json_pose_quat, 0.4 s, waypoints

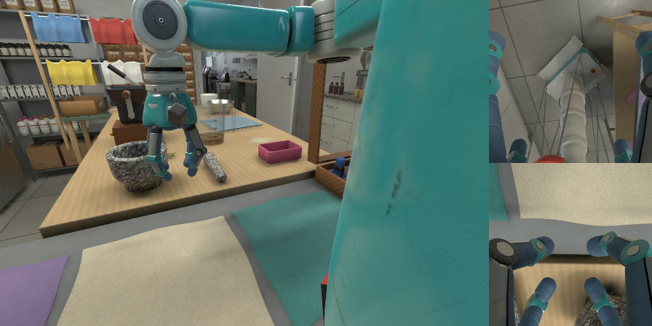R 400 -320 986, 0 1 -100, 99 16 0, 42, tips 0 -28 124, 28 0 123, 0 27 123, -28 0 123. L 323 327 1168, 0 1 -100, 100 -1 0, 126, tips 0 73 123, 73 0 123, 0 -73 123, -73 0 123. Base. Head -60 24. Camera 123 -80 1149, 46 -79 -41, -86 -51 0
{"right": {"position": [0.400, -0.320, 0.986], "rotation": [0.005, -0.647, -0.763, -0.002], "gripper": 0.042, "thumb": [0.000, -0.028, 0.124], "index": [0.028, 0.000, 0.123], "middle": [0.000, 0.027, 0.123], "ring": [-0.028, 0.000, 0.123]}, "left": {"position": [0.323, 0.327, 1.168], "rotation": [0.003, -0.712, -0.702, -0.004], "gripper": 0.126, "thumb": [0.000, 0.073, 0.123], "index": [0.073, 0.000, 0.123], "middle": [0.000, -0.073, 0.123], "ring": [-0.073, 0.000, 0.123]}, "base": [0.000, 0.000, 0.000], "head": [-1.041, 0.420]}

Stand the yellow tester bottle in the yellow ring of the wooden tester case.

{"right": {"position": [0.430, -0.284, 0.986], "rotation": [0.001, -0.650, -0.760, -0.001], "ring": [-0.028, 0.000, 0.124]}, "left": {"position": [0.323, 0.327, 1.169], "rotation": [0.003, -0.713, -0.701, -0.003]}, "base": [0.000, 0.000, 0.001]}
